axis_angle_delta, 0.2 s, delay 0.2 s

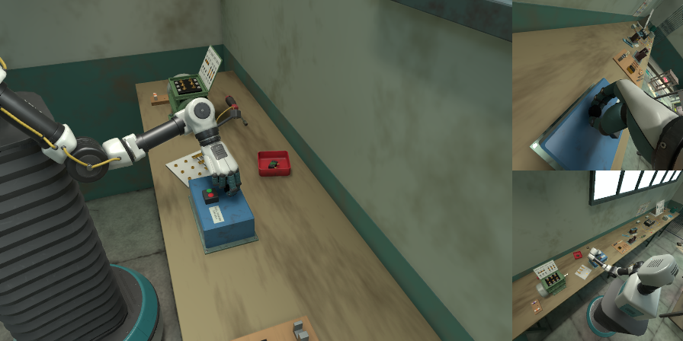R 479 -397 95, 1 1 -100, -4 -100 -1, 19, tips 15 29 124, 24 63 126, 6 63 125, -10 42 56, -22 42 51. Base. Camera 79 -1080 747, 47 65 -60, 80 -59 -1

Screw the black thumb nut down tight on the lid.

position: 0.1 0.0 0.0; rotation: -0.01 0.02 -1.00 39.1; gripper: 0.4; thumb: 0.6 3.3 -1.4; index: -0.3 -2.0 -0.7; middle: -0.1 -1.7 -0.9; ring: 0.0 0.0 0.0; little: 0.1 -0.1 0.0
base: 0.0 0.0 0.0
